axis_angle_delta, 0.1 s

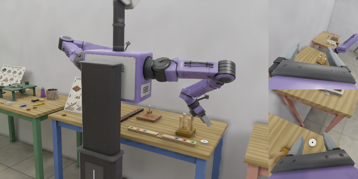R 362 -429 138, 27 -57 -78, -85 -52 9, 66. L 486 55 467, 42 -90 -16, -91 -41 -6, 94. Base. Camera -1080 -696 636, 86 45 -22, 47 -88 3

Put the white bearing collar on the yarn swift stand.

right position: -1.1 3.8 -4.2; rotation: 0.86 -0.25 -0.44 6.7
left position: 0.0 0.0 0.0; rotation: -0.78 0.55 -0.30 0.1
base: 0.0 0.0 0.0
